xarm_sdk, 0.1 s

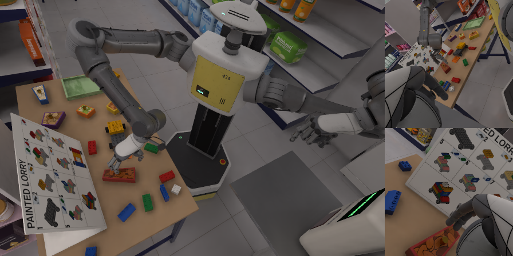R 560 -121 100, 0 -1 -100, 87 -48 0, 81, tips 11 2 134, 25 99 136, 7 100 135, -10 44 71. L 271 398 378, 0 1 -100, -42 91 1, 55, tips 11 -2 134, 16 -100 136, 7 -47 80, -11 -44 71. Base. Camera 839 191 867, -60 -20 -77, -49 85 16
right.set_servo_cartesian([560.4, -121.4, 99.5, 179.8, 0.4, 61.0])
right.set_gripper_position(667)
right.move_thumb(10.7, 2.0, 133.6)
right.move_index(25.2, 99.4, 135.6)
right.move_middle(7.0, 99.7, 135.3)
right.move_ring(-10.5, 43.6, 71.3)
left.set_servo_cartesian([270.6, 398.0, 378.3, 179.7, 0.0, -155.1])
left.set_gripper_position(451)
left.move_thumb(10.6, -2.0, 133.8)
left.move_index(16.2, -99.7, 135.5)
left.move_middle(6.6, -46.7, 80.2)
left.move_ring(-11.1, -43.8, 71.3)
base.move(0.0, 0.0, 0.0)

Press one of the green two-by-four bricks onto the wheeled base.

right.set_servo_cartesian([573.2, -97.4, 96.7, 179.8, 0.0, 74.5])
right.move_thumb(11.0, 1.6, 133.6)
right.move_index(25.2, 99.6, 135.6)
right.move_middle(6.8, 99.1, 135.7)
right.move_ring(-10.5, 43.5, 71.1)
left.set_servo_cartesian([270.6, 398.1, 378.1, 179.7, 0.0, -155.1])
left.set_gripper_position(450)
left.move_thumb(10.2, -2.7, 133.8)
left.move_middle(6.6, -46.7, 80.3)
left.move_ring(-11.1, -44.1, 70.5)
